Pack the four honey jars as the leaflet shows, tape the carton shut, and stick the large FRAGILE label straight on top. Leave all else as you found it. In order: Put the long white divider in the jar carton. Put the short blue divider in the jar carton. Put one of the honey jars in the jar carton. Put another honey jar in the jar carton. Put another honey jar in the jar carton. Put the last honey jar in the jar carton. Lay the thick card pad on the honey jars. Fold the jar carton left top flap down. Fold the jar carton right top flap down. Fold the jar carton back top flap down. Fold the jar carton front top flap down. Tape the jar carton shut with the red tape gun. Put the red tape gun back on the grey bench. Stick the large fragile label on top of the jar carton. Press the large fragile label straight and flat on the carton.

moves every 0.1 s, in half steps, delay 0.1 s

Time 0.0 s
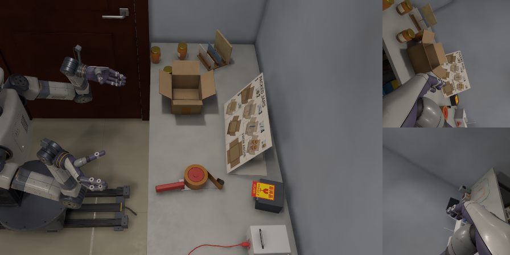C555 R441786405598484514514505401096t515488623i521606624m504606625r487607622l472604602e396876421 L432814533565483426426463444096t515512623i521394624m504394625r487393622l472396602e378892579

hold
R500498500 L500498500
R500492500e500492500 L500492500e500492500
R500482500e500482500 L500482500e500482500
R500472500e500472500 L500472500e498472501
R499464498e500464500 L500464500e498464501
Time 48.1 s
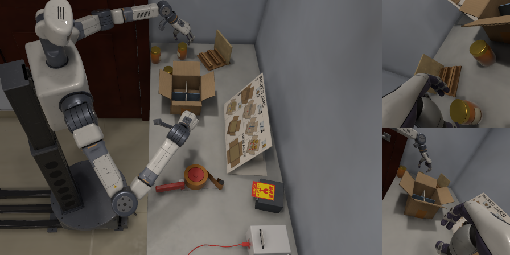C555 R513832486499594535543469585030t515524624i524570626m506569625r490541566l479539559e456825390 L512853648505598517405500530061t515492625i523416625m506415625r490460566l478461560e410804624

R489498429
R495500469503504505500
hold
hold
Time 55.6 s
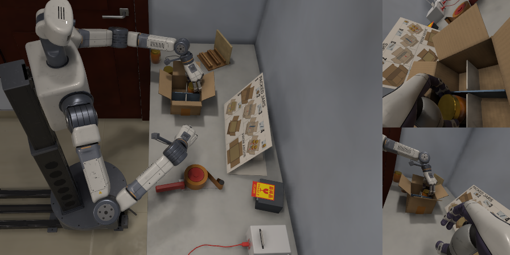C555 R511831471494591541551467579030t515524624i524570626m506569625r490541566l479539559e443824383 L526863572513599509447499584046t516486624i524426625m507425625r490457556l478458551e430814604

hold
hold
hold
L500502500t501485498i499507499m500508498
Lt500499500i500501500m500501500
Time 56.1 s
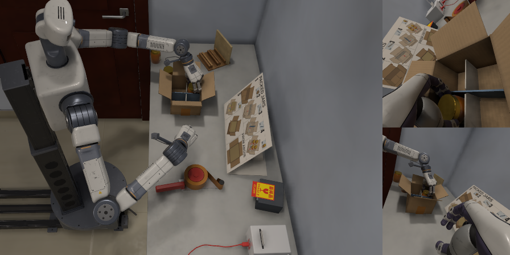C555 R511831471494591541551467579030t515524624i524570626m506569625r490541566l479539559e443824383 L526863572513599509447499585046t516486624i524426625m507425625r490457556l478458551e430815603

Lt500502500i500498500m500498500
Lt500504500i500496500m500495500
Lt500507500i500489500m500490500r500501502l500501501
Lt499506500r500503503l501502505
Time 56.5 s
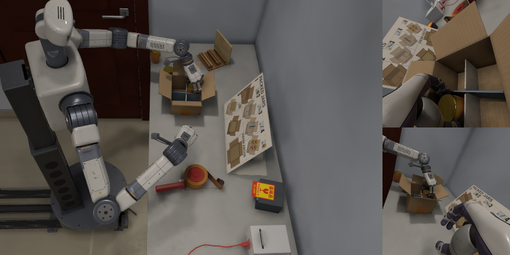C555 R511831471494591541551467579030t515524624i524570626m506569625r490541566l479539559e443824383 L526864572513599509447499585053t516490624i524422626m507421626r490457556l478458551e430815603

Lt499502500i499494500r500502506l500501503
Lt499498500r500501504l501502504
L502488499m499499500r500500503l501502503
L502472499r500500502
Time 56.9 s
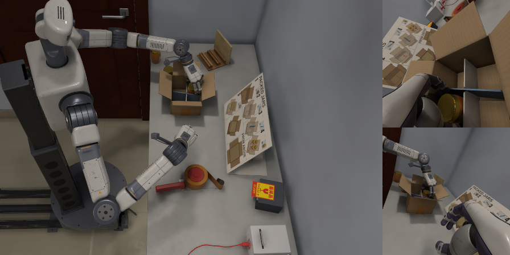C555 R511831471494591541551467579030t515524624i524570626m506569625r490541566l479539559e443824383 L526864572513599509447499585063t515493624i523415626m507415626r490460561l478460555e430815603

L501450502m499499499r500500502l500500502e503474515
L501438502r500500502
L498428504r500500502l500500501
L495422503r500500502l500500502
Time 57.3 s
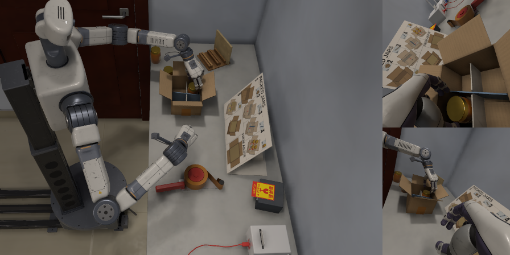C555 R511831471494591541551467579030t515524624i524570626m506569625r490541566l479539559e443823383 L526852572514599509447500585062t515492624i523415626m506414625r490460564l478461558e430809606

L483420517502498499500m500501501r500500502
L464430535505494497500
L445446554507490493500
L429458570509488491500
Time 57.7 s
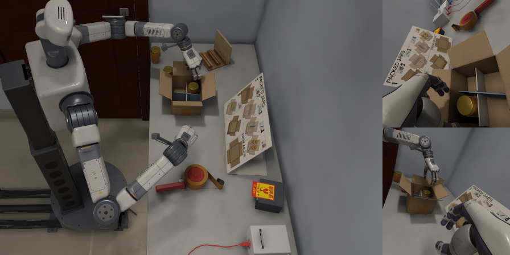C555 R511831471494591542551467579030t515524624i524570626m506569625r490541566l479539559e443824383 L522840577515598512445499583062t515492624i523415626m506415626r490460566l478461560e428806611

L421472575507486490500
L417480580507486490500e399488564
L418490578509488491500
L417494580509488491500
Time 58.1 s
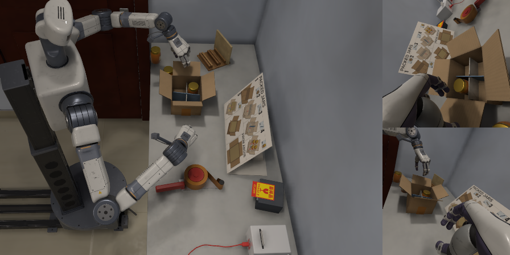C555 R511831471494591542551467579030t515524624i524570626m506569625r490541566l479539559e443824383 L507834592521596519437499578062t515492624i523415626m506415626r490460566l478461560e410804623

L417500580509488491500
L417504580507486490500
L421512578510486490500
L421518578510486490500
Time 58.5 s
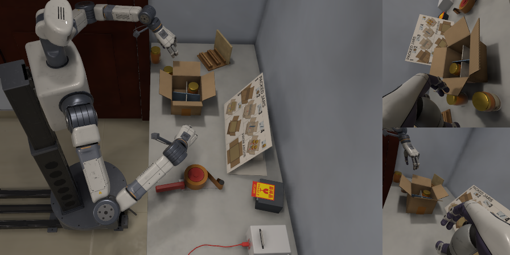C555 R511831471494591542551467579030t515524624i524570626m506569625r490541566l479539559e443824383 L491834608525593526430499572062t515492624i523415626m506415626r490460566l478461560e389801632

L424530573509488491500
L426542572509488491500
L431554568509488489500
L439562565509488489500
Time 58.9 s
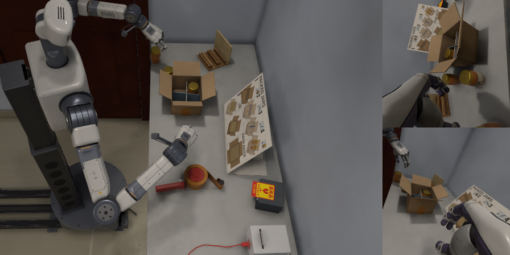C555 R511831471494591542551467579030t515524624i524570626m506569625r490541566l479539559e443824383 L477840622528590534425499566062t515492624i523415626m506415626r490460566l478461560e368796634

L456568556507490493500
L482568547
L500556532502498499500
L506530515
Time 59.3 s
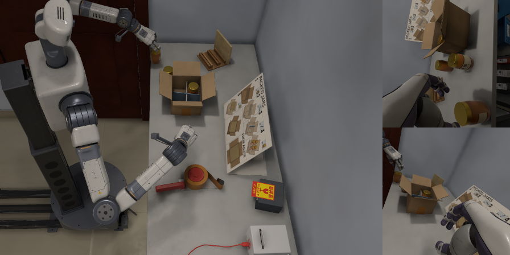C555 R511831471494591542551467579030t515524624i524570626m506569625r490541566l479539559e443824383 L470854634530587539421500561062t515492624i523415626m506415626r490460566l478461560e358793634

hold
hold
hold
L505518507
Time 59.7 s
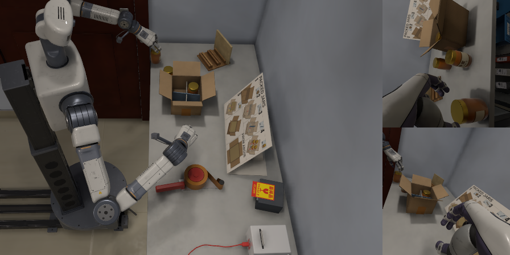C555 R511831471494591542551467579030t515524624i524570626m506569625r490541566l479539559e443824383 L470855634531587540421500561062t515492624i523415626m506415626r490460566l478461560e358793634

L509534513
L510544515
L510538515
L512536514
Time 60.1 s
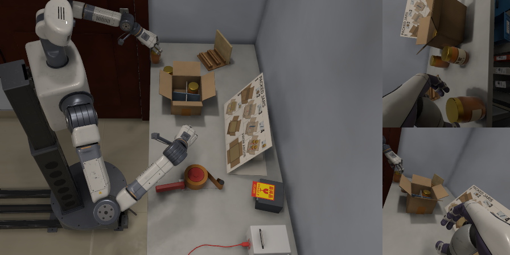C555 R511831472494591541551467579030t515524624i524570626m506569625r490541566l479539559e443824383 L472861636531587539421500561062t515492624i523415626m506415626r490460566l478461560e360796633

L510532515
L509522509
hold
hold
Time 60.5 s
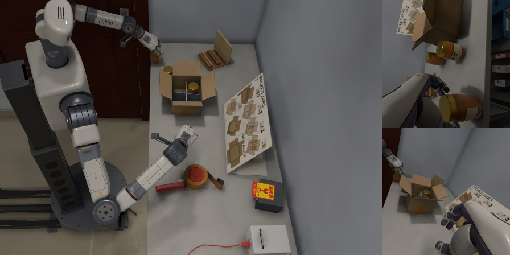C555 R511831471494591541551467579030t515524624i524570626m506569625r490541566l479539559e443824383 L474866639531587539421500561062t515492624i523415626m506415626r490460566l478461560e363800633

hold
Lt500495500i500504500m500505500
hold
Li500504500m500505500
Lt500501500i500505500m500506500
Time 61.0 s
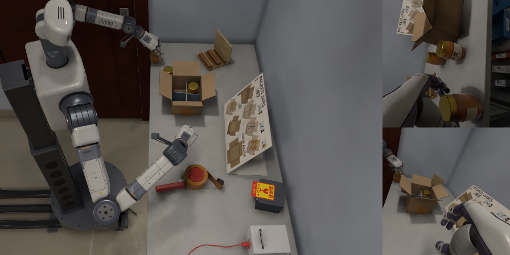C555 R511831471494591541551467579030t515524624i524570626m506569625r490541566l479539559e443824383 L474866639531587540421500561054t515488625i523418626m506420626r490460566l478461560e363800633

Li500505500m500506500
Li500505500m500506500
L500500500i500505500m500501500
Li500505500e501494502
Li500506500
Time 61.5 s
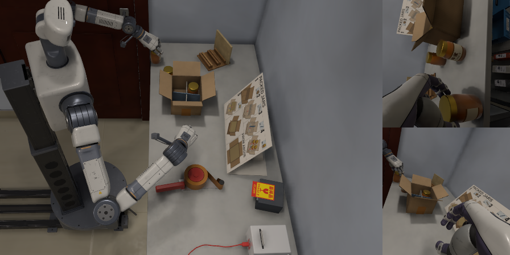C555 R511831471494591541551467579030t515524624i524570626m506569625r490541566l479539559e443824383 L474866638531587540421500561051t515490625i523424626m506424626r490460566l478461560e363800633

Lt500493499i500503499m500505498
Lt501482498i499508498m500510497r500500498l501499498
Lt502471495i499513497m500514496r500500497
L500496500t502470495i499514497m500514496l501499497
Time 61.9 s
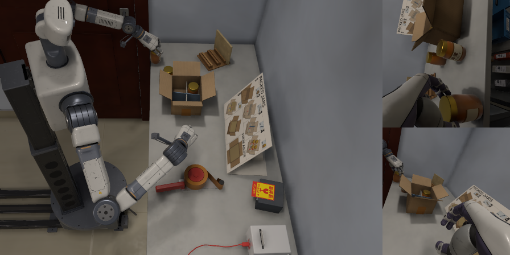C555 R511831471494591541551467579030t515524624i524570626m506569625r490541566l479539559e443824383 L474866639531587540421500561048t515489624i524426625m506425625r490460566l479461559e363800633

L500472500t503469494i499515497m500516496r500500497l501500497
L500446500r500500497
L502426499i498515496r500500497l500500498
L499424496t501470494r500500497l500500498
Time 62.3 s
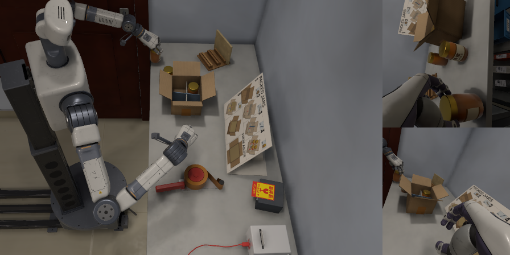C555 R511831472494591541551467579030t515524624i524570626m506569625r490541566l479539559e443824383 L474862639531587539421500561046t516488625i524427625m506426626r490460562l479460556e363798633

L503424490
L508426484500504500500i498515497m499515495r500499497l500499498
L520432466500518500500
L531434451500532500500
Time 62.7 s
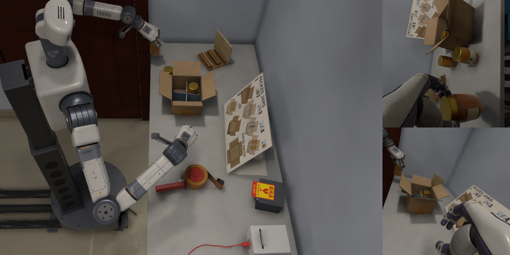C555 R511831472494591541551467579030t515524624i524570626m506569625r490541566l479539559e443824383 L474848637531587539421500562046t516488625i524427625m506426626r491460559l479460554e361793634

L538436436500542500500t501469493r499499499l500499498
L542436431500542500500
L542436428500542500500
L544436430500542500500r500499499e568512499
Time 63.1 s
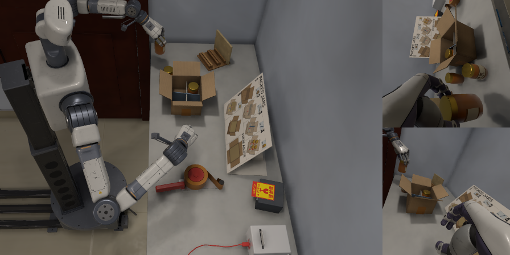C555 R511831472494591541551467579030t515524624i524570626m506569625r490541566l479539559e443824383 L481836626539587531438500579046t516488625i524427626m506426626r490459557l478459551e368795635

L544436430500542500500e577506497
L544438430500542500500e581504494
L545442429500542500500e585504489
L545448429500540500500e589502484
